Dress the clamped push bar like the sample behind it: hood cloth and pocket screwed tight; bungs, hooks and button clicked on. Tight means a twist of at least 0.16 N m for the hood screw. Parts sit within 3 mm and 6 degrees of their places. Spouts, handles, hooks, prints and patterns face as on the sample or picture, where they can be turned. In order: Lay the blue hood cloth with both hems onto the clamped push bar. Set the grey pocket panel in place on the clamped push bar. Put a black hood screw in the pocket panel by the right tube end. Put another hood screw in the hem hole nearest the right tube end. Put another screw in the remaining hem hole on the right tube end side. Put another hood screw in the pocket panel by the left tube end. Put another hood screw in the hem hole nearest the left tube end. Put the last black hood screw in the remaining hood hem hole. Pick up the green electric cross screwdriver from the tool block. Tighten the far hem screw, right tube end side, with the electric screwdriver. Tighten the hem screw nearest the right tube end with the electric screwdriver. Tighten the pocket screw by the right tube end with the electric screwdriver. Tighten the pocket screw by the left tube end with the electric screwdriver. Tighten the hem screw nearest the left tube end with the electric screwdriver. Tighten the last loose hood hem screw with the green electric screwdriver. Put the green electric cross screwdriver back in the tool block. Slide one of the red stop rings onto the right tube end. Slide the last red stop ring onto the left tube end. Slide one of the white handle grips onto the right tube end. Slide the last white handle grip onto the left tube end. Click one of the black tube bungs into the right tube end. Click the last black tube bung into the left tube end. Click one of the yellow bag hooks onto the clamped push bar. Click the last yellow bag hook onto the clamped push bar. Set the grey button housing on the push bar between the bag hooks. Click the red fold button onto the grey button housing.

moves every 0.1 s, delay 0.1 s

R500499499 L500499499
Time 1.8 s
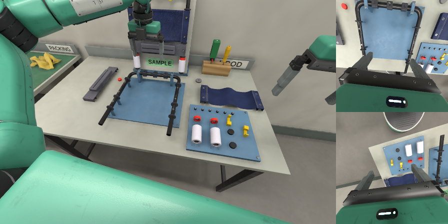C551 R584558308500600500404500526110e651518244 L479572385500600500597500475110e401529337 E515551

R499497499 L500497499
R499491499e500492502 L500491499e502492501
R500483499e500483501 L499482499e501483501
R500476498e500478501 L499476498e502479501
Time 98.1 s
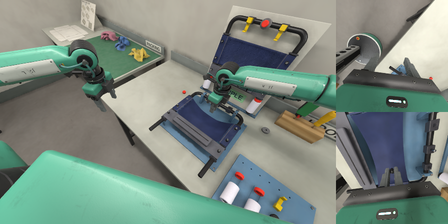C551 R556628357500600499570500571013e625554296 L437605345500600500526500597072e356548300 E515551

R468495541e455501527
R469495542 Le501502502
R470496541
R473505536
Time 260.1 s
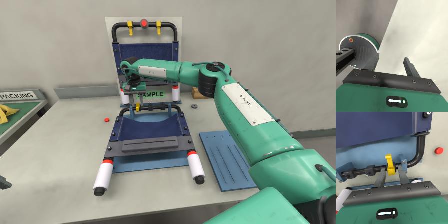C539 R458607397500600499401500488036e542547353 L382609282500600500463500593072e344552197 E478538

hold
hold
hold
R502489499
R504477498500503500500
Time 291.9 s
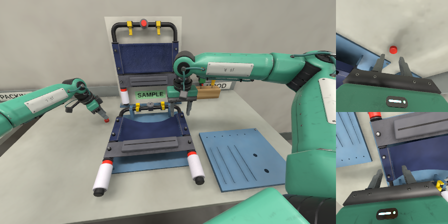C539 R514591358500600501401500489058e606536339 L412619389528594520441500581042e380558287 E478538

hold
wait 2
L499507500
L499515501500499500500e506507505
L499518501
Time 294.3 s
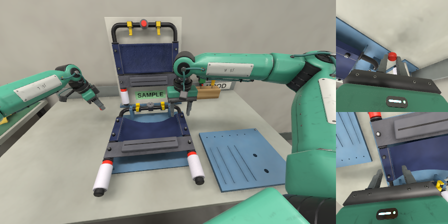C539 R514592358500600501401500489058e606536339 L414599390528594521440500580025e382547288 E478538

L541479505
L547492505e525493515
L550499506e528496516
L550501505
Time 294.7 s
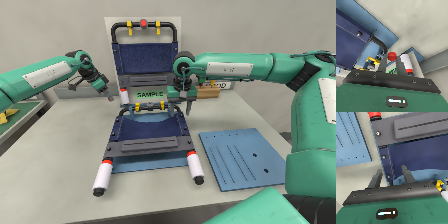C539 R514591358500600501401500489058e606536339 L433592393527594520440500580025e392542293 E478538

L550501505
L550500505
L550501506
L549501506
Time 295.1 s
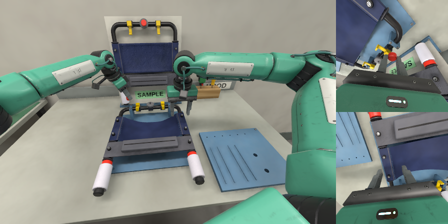C539 R514591358500600501401500489058e606535339 L455592396527594520440500580025e406542300 E478538

L543501505
L536501503
L526503502
L516504501
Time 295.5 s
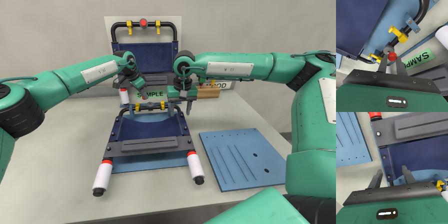C539 R514591358500600501401500489058e606535338 L472593399527594520440500580025e416543303 E478538

L507505500
L503505498
L501503498
L500501498
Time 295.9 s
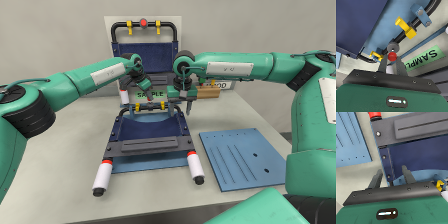C539 R514591358500600501401500489058e606535339 L477596399528594521440500580025e420545305 E478538

hold
hold
hold
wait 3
L499504499
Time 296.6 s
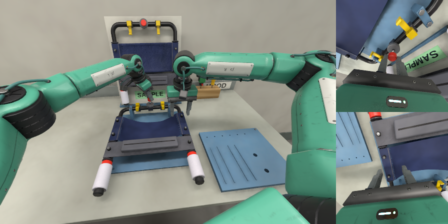C539 R514591358500600501401500489058e606535339 L477596399528594521440500580025e419545305 E478538

L498510499500500501500
L498512499
L499512499
L499511498
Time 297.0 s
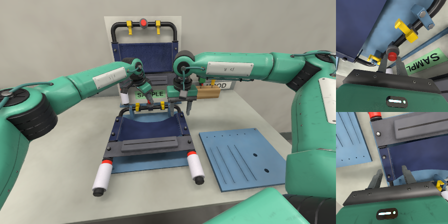C539 R514591358500600501401500489058e606535339 L476601400527594520440500580025e419547305 E478538

L499510498
L500513499
L500517499
hold
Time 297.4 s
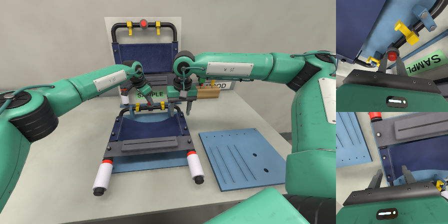C539 R514591358500600501401500489058e606536340 L476602401527594522440499580025e419549306 E478538

hold
hold
hold
L499512498
L499506498
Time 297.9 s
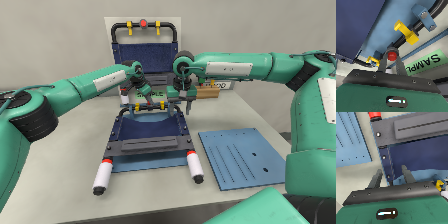C539 R514591359500600501401500489058e606536340 L476602401527594522440499580025e419549306 E478538

L499501498
L499497498
L499496498
hold
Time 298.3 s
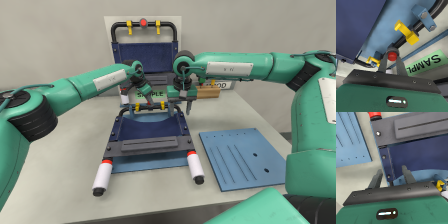C539 R514591358500600501401500489058e606535339 L476602400527594521440499580025e419548305 E478538

hold
hold
L499497498500500500517
L499498498
L499499498
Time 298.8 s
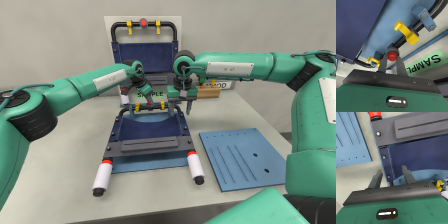C539 R514591358500600501401500489058e606535338 L476602400527594521440499580029e419548305 E478538

hold
hold
hold
hold
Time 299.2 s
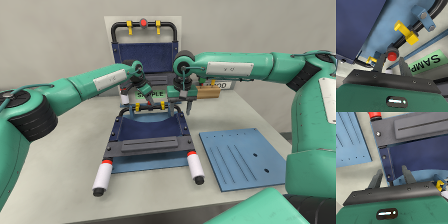C539 R514591358500600501401500489058e606535339 L476602400527594521440499580042e419548305 E478538

hold
L499489498
L497479496
L489474485
L480474474e468479487
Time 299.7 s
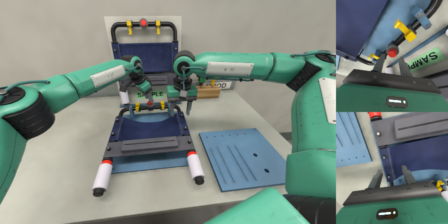C539 R514591358500600501401500489058e606535338 L474595397526594521440499580042e415543303 E478538

L474474468
L473476465
L472476464
L472477465
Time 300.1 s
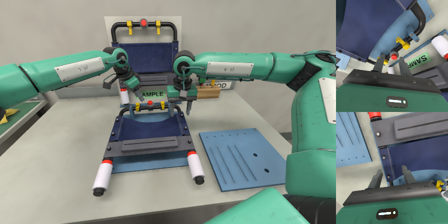C539 R514591358500600501401500489058e606535339 L465586385527594521440499580042e401536296 E478538

L475479468
L478481471
L483486478
L488490485
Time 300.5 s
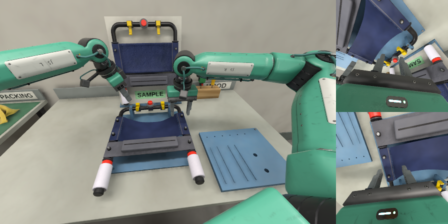C539 R514591358500600501401500489058e606535339 L454577372527594521440499580042e387530286 E478538

L494495492
hold
hold
hold
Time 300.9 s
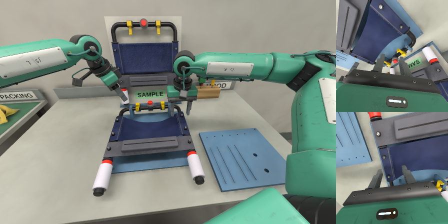C539 R514591358500600501401500489058e606535339 L452575369527594521440499580042e383529283 E478538

hold
hold
hold
hold
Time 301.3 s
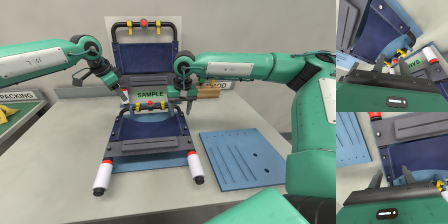C539 R514591358500600501401500489058e606535339 L452575369527594520440499580042e383529283 E478538

hold
hold
hold
hold
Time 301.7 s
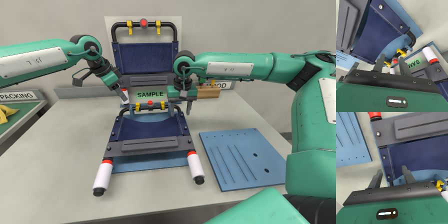C539 R514591358500600501401500489058e606535339 L452575369527594520440499580042e383529283 E478538

done
